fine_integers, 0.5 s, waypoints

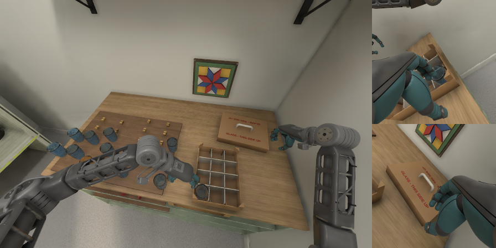R 665 -299 1035, 0 0 -100, 92 40 0, 34, tips 15 22 124, 23 71 125, 6 71 125, -10 41 67. L 408 76 998, 1 0 -100, -6 100 0, 70, tips 15 -4 125, 24 -89 126, 7 -89 125, -10 -40 66. Base. Camera 235 19 1573, 63 16 -76, 24 -97 0
66506,-29936,103484,17164,26289,-13,3396,1454,2200,12401,2330,7095,12540,646,7098,12494,-1008,4051,6651,40819,7604,99757,-1002,31347,-17,6996,1502,-429,12464,2388,-8909,12577,661,-8942,12543,-1001,-3984,6555,0,0,0

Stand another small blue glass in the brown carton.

66509,-29949,103487,17163,26286,-23,3406,1456,2178,12404,2329,7112,12543,644,7106,12494,-1006,4051,6660,40613,18007,99022,-727,31424,59,7016,1512,-462,12466,2392,-8901,12580,643,-9006,12542,-999,-3986,6548,-12,1,0
